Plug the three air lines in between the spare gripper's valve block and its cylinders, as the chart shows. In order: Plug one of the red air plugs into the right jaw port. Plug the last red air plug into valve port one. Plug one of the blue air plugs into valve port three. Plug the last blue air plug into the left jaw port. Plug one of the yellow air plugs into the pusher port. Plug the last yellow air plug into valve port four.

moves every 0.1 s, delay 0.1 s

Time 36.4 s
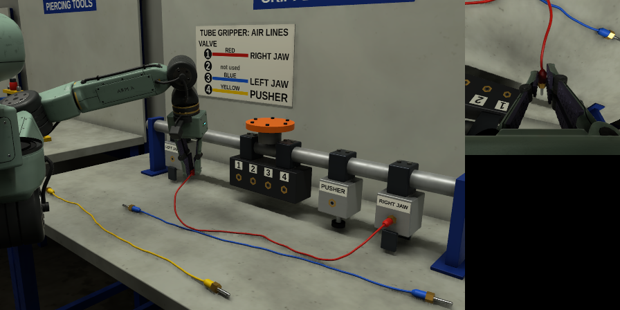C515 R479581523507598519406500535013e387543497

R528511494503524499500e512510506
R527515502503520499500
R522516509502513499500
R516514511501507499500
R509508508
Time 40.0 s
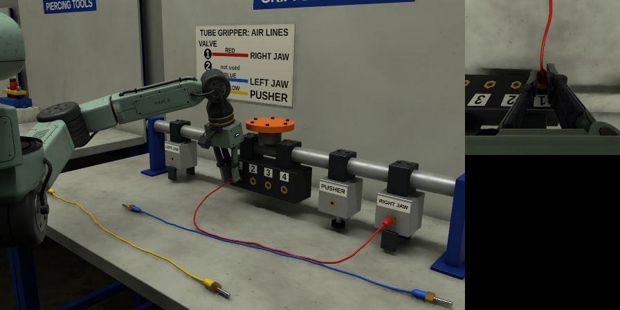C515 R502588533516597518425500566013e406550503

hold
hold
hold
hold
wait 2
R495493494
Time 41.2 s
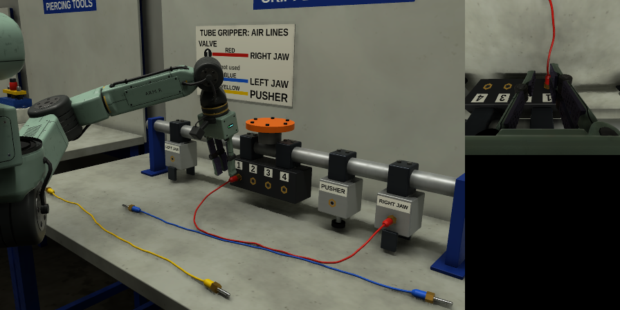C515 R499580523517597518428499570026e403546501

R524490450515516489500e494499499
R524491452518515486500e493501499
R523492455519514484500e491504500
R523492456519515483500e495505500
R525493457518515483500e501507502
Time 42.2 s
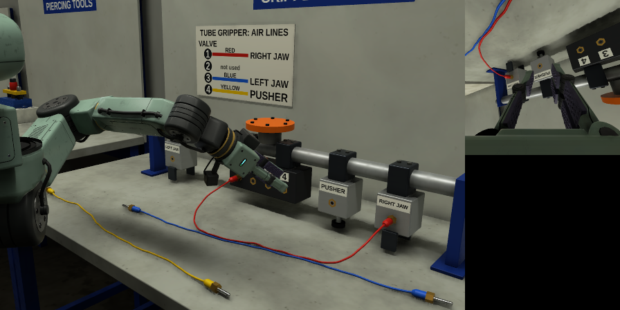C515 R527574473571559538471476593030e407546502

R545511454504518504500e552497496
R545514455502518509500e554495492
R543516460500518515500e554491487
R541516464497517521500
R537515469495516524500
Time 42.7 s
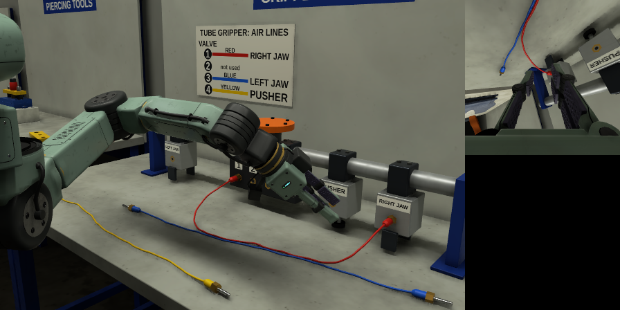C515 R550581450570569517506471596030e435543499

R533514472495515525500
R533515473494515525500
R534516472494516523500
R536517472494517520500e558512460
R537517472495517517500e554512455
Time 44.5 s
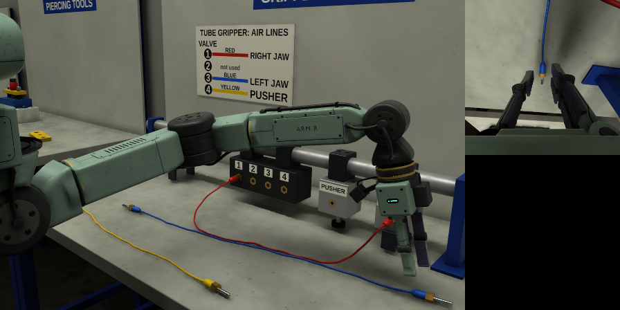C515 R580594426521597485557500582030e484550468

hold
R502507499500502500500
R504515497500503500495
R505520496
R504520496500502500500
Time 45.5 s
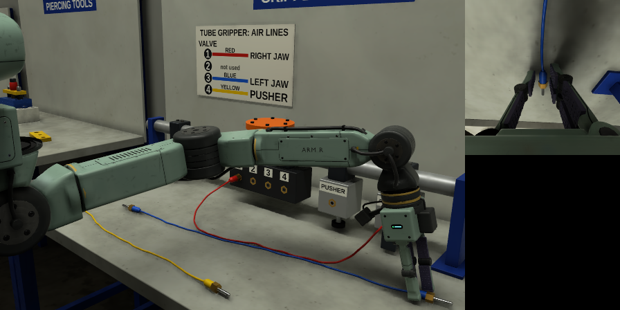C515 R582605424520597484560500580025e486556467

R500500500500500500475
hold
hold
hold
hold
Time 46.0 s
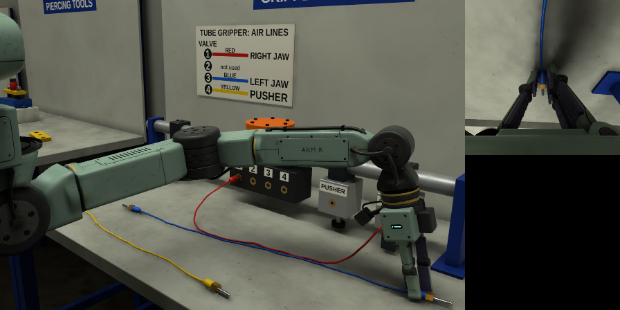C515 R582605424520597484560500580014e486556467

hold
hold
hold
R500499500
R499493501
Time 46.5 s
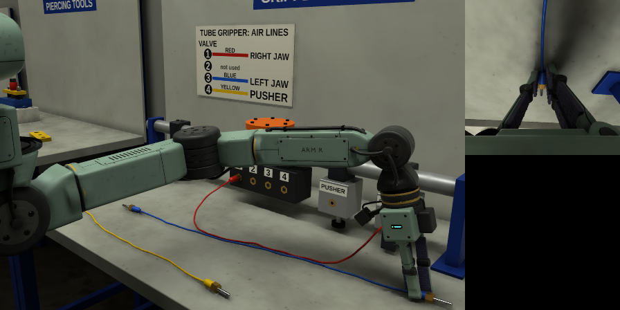C515 R582605424520597484560500580012e486556467

R498486502
R497478503e498486500
R497475504e497485500
R497477504e497486500
R497483502
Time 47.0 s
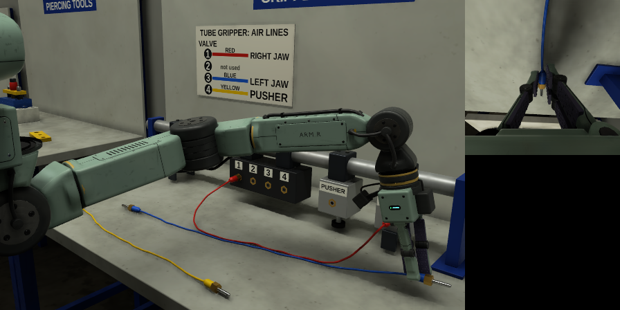C515 R581596426521597484560500580012e485551467

R499491501
R500496500
hold
hold
hold
R495495505501496501500
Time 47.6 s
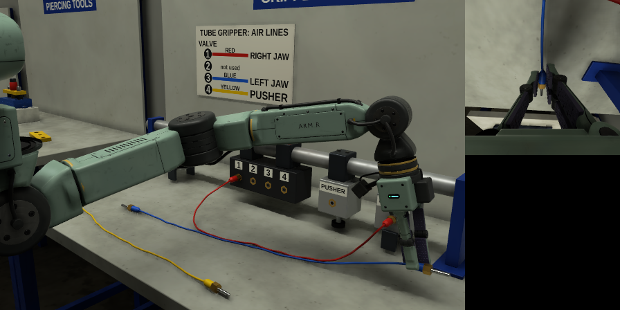C515 R580592426520597484560500580012e484549467

R488489511502490503500
R479482520504484505500
R471479527505480507500
R464480534506476507500e477476516
R459484538506475507500e472476519
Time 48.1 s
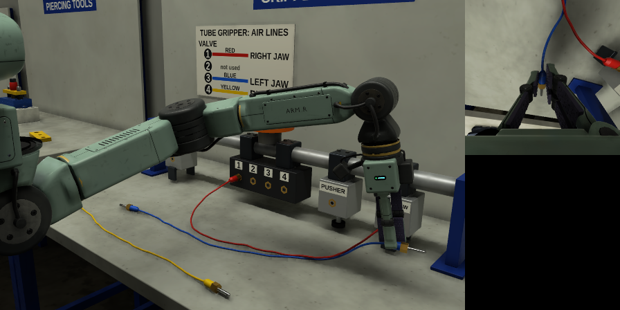C515 R570585435516599495539499592012e480544471

R455491541507475506500e468479521
R453495543507476505500e465484523
R452498544508476505500e462485522
R452498545508476504500e462484519
R453499543508477503500e462485516
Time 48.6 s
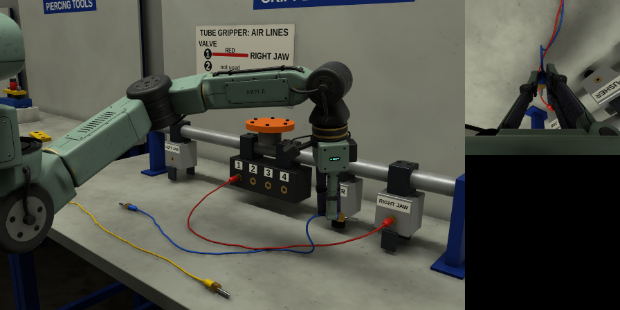C515 R547581457507599513496488599012e462533483

R454499543508477502500e461486514
R452499544509477501500e463496516
R453498544509478500500e463501516
R453499545510477499500
R455499544510478499500
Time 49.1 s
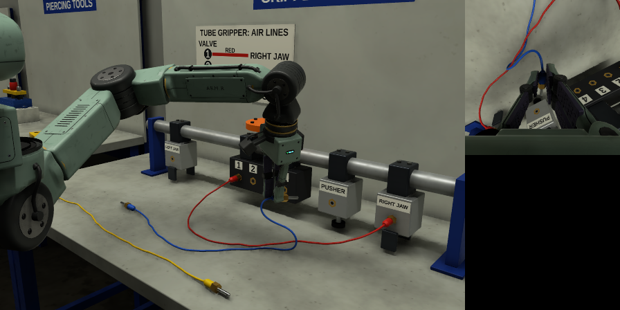C515 R523580479498596528458473587012e442529491

R462502542510480499500
R472506539509482498500e476494502
R486512536508485498500
R498516529506490498500
R507517523504494499500
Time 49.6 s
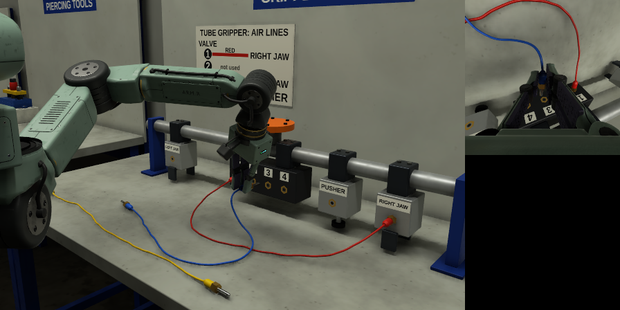C515 R509583499490591541432464564012e427527494

R510514517503496499500
R507508509
hold
hold
hold
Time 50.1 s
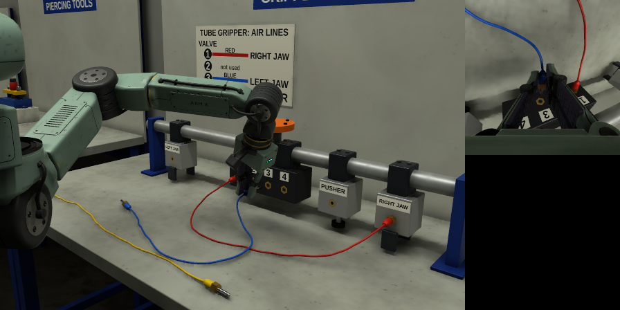C515 R512588505489589544429462559012e430530495

hold
hold
hold
hold
hold
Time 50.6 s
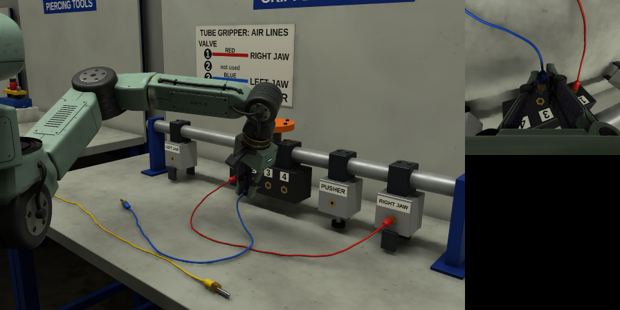C515 R512588505489589544429462560012e430530495

hold
hold
hold
hold
hold
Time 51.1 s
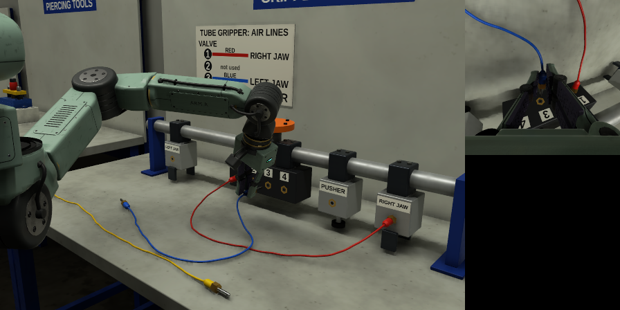C515 R512588505489589543429462560012e430530495

R505500505500499500500
R510501510
R511501511
R509501509e508500498
R508499509e507499498
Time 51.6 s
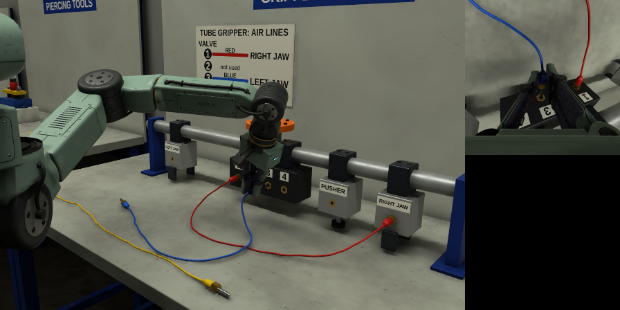C515 R515589509488590543429462559012e432532495

R509499510e508500498
R510500511
R510500512
R511500513
R511501513
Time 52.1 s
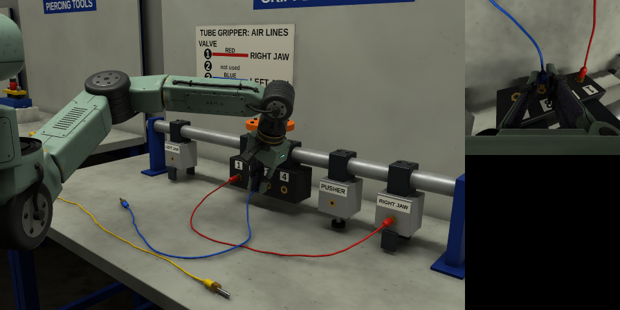C515 R519588513488590542429462559012e436532494

R508501510
R504501506501500499500
hold
hold
hold
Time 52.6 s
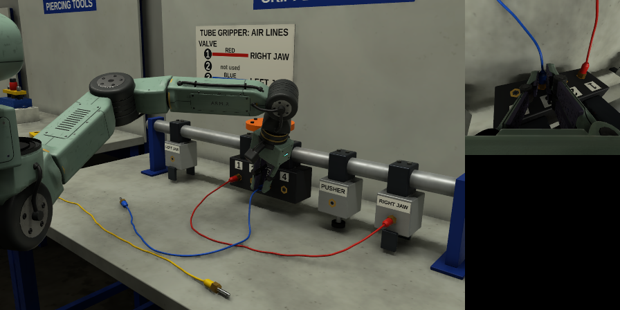C515 R521588515487590542429462559012e439534494

hold
hold
hold
hold
hold
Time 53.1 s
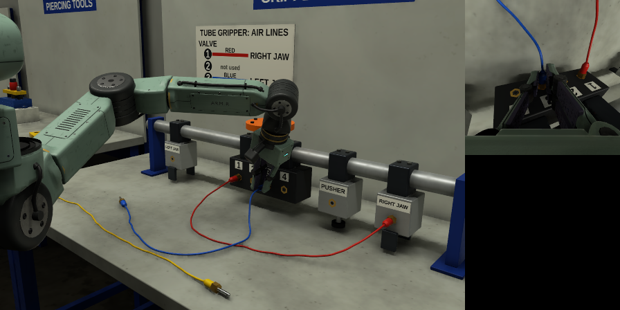C515 R521588515487590542429462559012e439534494

R503501505
R501501503
R499501500
R498501500
hold
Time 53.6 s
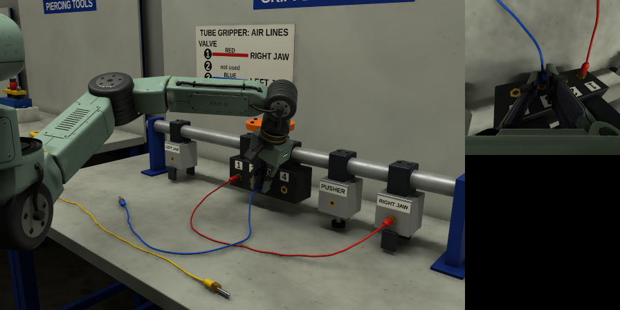C515 R521588515488590543428463559012e438533494

hold
R499501500
hold
hold
hold
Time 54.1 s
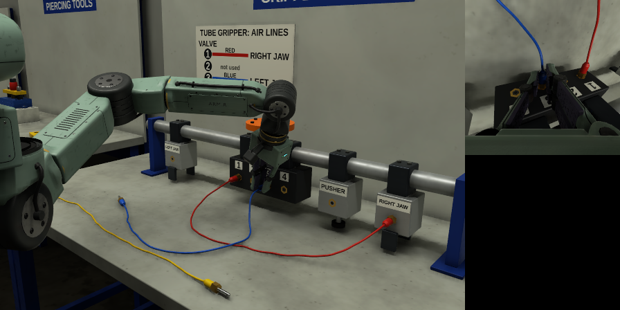C515 R521588515489589543428463559012e438533495

hold
hold
hold
hold
hold
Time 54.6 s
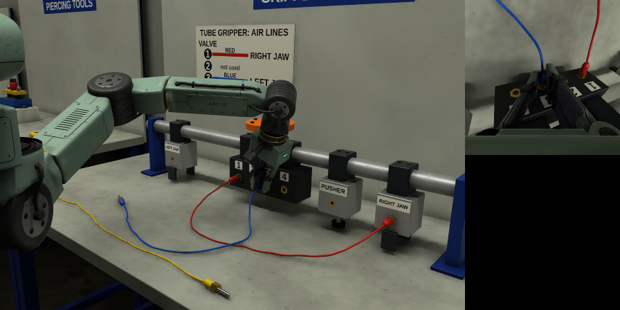C515 R521588515489589543428463559012e438533494

hold
hold
hold
hold
hold
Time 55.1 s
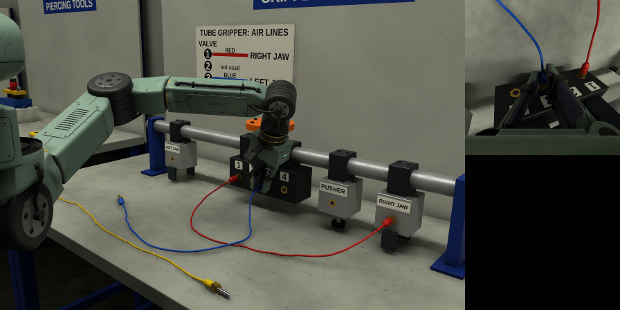C515 R521588515489589543428463559012e438533494

hold
hold
hold
hold
hold
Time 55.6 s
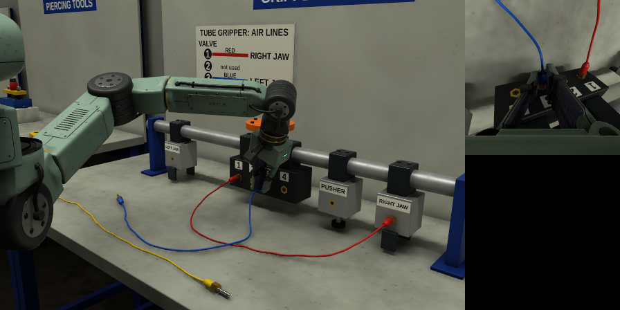C515 R521588515489589543428463559012e438533494

hold
hold
hold
hold
hold
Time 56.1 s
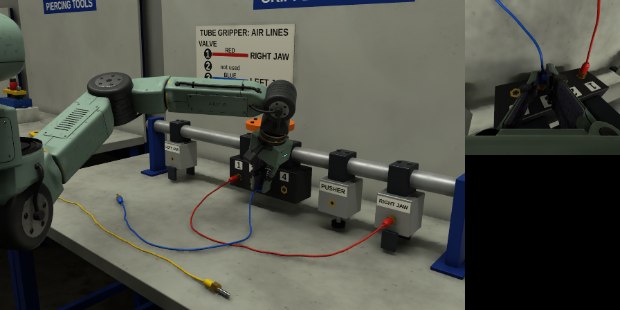C515 R521588515489589543428463559012e438533494

hold
hold
hold
hold
hold
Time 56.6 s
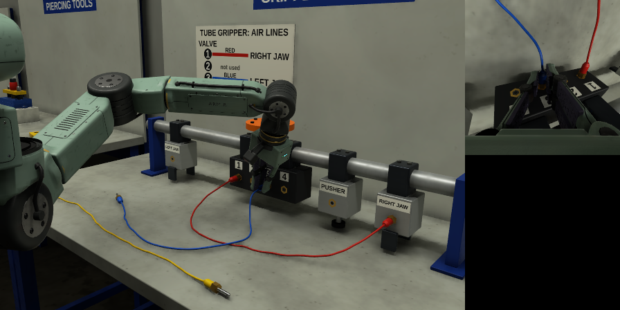C515 R521588515489589543428463559012e438533494

hold
hold
hold
hold
hold
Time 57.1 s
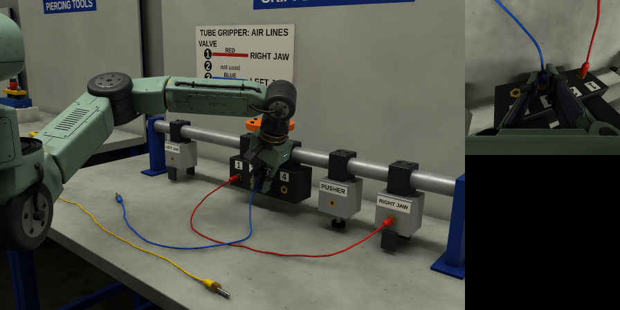C515 R521588515489589543428463559012e438533494

hold
hold
hold
hold
hold
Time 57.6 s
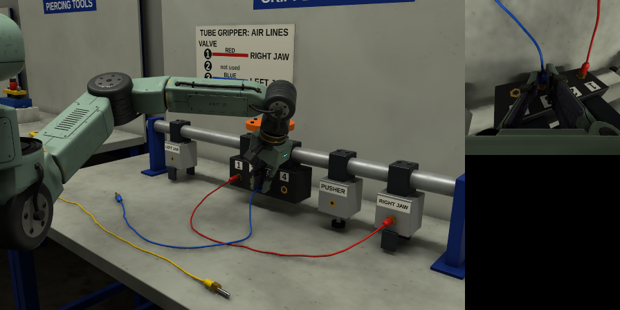C515 R521588515489589543428463559012e438533494

hold
hold
hold
hold
hold
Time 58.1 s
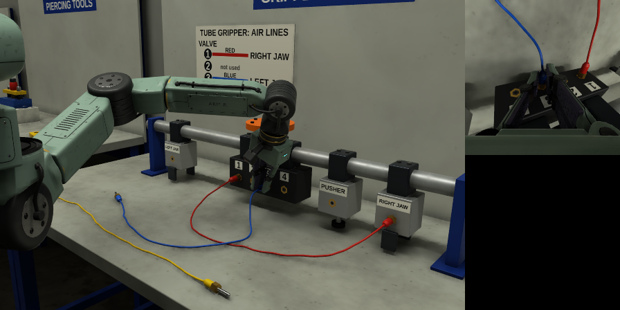C515 R521588515489589543428463559012e438533494

hold
hold
hold
hold
hold
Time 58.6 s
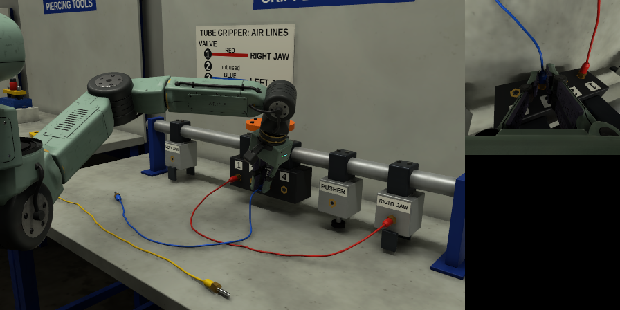C515 R521588515489589543428463559012e438533494

hold
hold
hold
hold
hold
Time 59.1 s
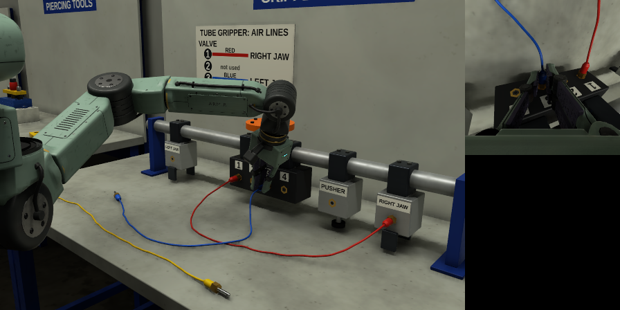C515 R521588515489589543428463559012e438533494

hold
hold
hold
hold
hold
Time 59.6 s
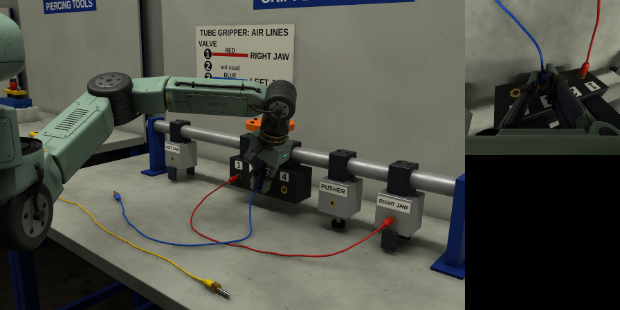C515 R521588515489589543428463559012e438533494

hold
hold
hold
hold
hold
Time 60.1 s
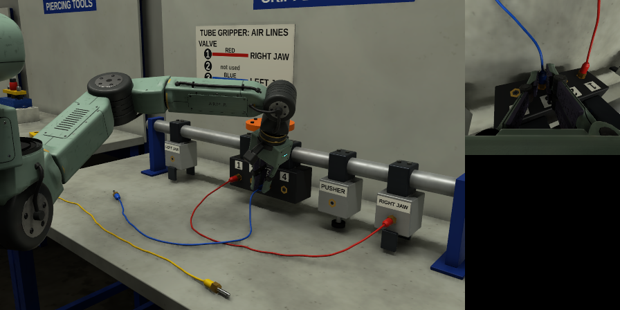C515 R521588515489589543428463559012e438533494

hold
hold
hold
hold
hold
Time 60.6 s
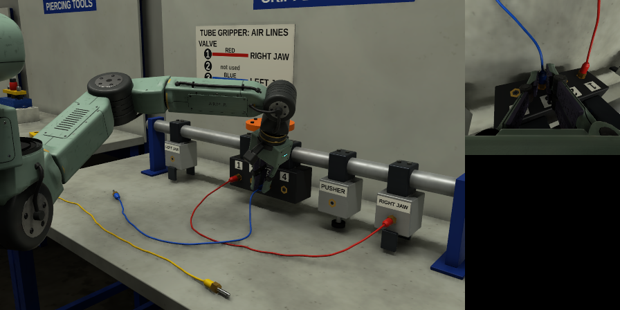C515 R521588515489589543428463559012e438533494

hold
hold
hold
hold
hold
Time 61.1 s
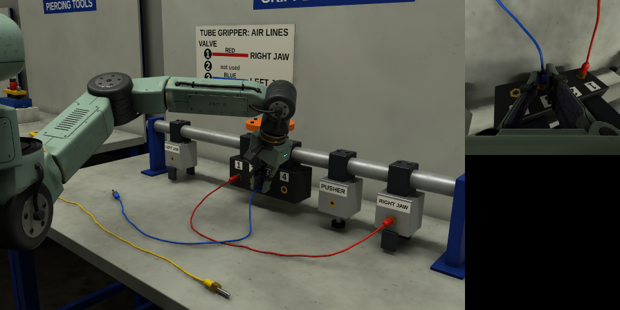C515 R521588515489589543428463559012e438533494

hold
hold
hold
hold
hold
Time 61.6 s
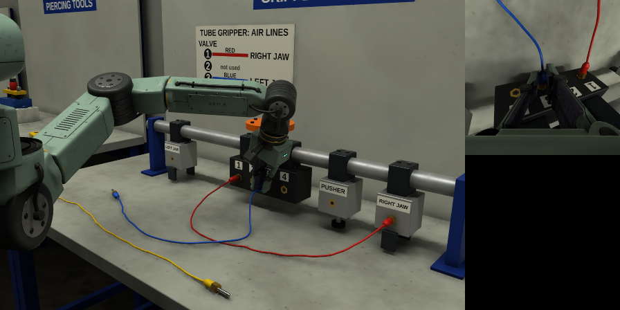C515 R521588515489589543428463559012e438533494

hold
hold
hold
R502501504
R505501508
